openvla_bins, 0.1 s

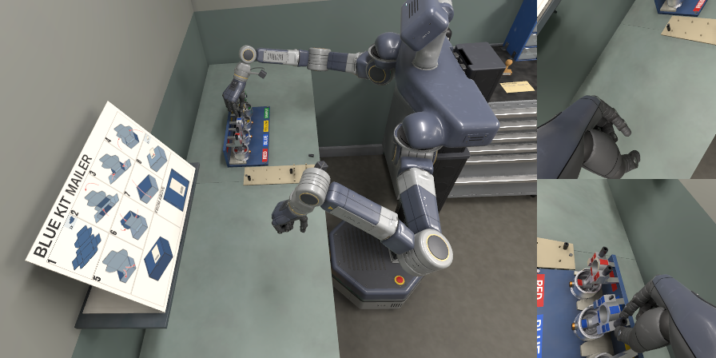R -127 -284 1442, 9 64 77, -65 62 -44, 3, tips 14 33 125, 16 58 127, 7 45 72, -10 41 65, -21 40 57. L 78 137 963, 32 69 65, 84 11 -53, 12, tips 15 -27 124, 15 -65 125, 7 -43 74, -10 -40 66, -22 -39 60. Base. Camera 1074, -9 -63 -77

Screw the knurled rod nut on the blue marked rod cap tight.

128 128 128 128 128 128 23 127 127 128 128 129 128 128 128 128 128 128 128 128 128 128 128 128 128 128 128 128 31 128 128 128 128 128 128 128 128 128 128 128 128 128 128 128 128 128 128
